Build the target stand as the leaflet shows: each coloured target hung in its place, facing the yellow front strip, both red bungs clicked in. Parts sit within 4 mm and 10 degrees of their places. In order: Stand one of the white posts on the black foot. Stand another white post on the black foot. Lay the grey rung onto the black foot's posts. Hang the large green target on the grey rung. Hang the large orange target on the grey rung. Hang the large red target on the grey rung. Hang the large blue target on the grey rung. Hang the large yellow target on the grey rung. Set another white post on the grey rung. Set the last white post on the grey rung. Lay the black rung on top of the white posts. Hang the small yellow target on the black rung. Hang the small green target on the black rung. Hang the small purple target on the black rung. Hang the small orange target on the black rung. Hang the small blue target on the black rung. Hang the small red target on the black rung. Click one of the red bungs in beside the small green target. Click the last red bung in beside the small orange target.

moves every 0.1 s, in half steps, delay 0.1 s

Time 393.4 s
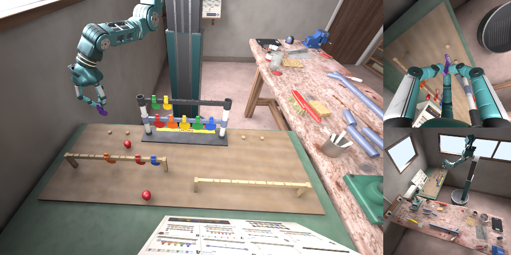C545 R410600391500600494588503547013t500484652i511506650m487508652e455542462

R600472527506502501500t500504498i499500499m504496498
R613468528506504499500t500505498i498499499m505495498
R619466525504504499500t500506497i497498498m506494496
R622466522i497498498m507494496
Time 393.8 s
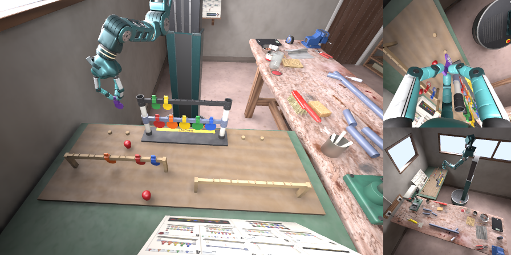C545 R430594396499600497589502545012t500484652i510506650m487508652e466550468

R622466516502502498500t500507497i496498498m508493495
R623466508500504498500m508493495
R625470500t500507496m508493495
R625474492498502498500m508493495
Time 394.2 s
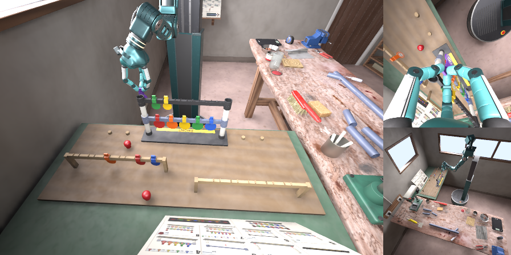C545 R456587400499600497590503543008t500485652i506504648m487507652e477553471

R625476484496500499500m508493495
R626480480494500499500m508493495
R624486477492500498500t500505498i502501501m505494497
R618492476492498498500t500502500i505503503m502496499
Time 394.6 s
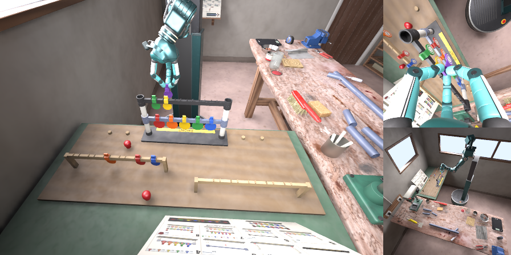C545 R483582397499600494591504542008t500485651i505503647m487507652e489551468

R604496477494498499500m502497499
R585500480494498499500t500503499i504502502m502496499
R561504485494500499500m502496498
R542504489496500499500m502496498
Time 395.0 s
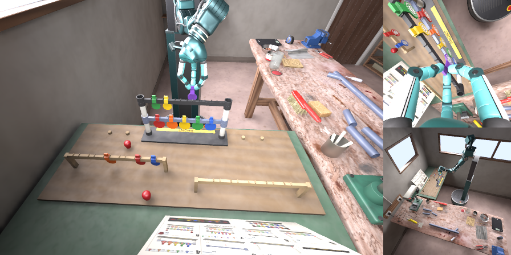C545 R506581392499599489590506543012t500484652i510506650m487508652e499546464

R524500493m502496498
R513500495m502496498
R509502498m502496498
Rm502496499
